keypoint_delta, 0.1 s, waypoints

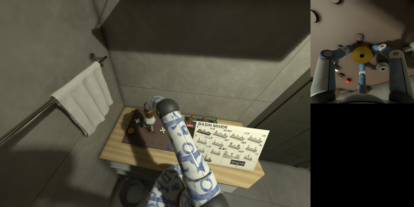R -45 804 519, 0 100 -1, -35 1 94, 53, tips 0 -34 147, 30 17 147, -31 18 146. Base. Camera 834, 0 71 71, 100 0 0

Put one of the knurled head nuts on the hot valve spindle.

R500500500498500504503500494t500500499i498499500m505497500 B500500501
